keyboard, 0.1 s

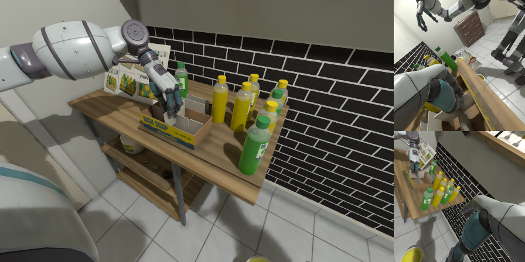R 377 108 115, 0 100 0, 1 0 100, 119, tips 21 -14 152, 30 130 154, 6 130 155. L -104 326 497, 6 100 1, -80 5 60, 0, tips 21 -48 153, 30 -68 154, 6 -66 155. Base. Camera 451, 0 65 76, 100 0 0

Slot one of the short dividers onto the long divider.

L> f5
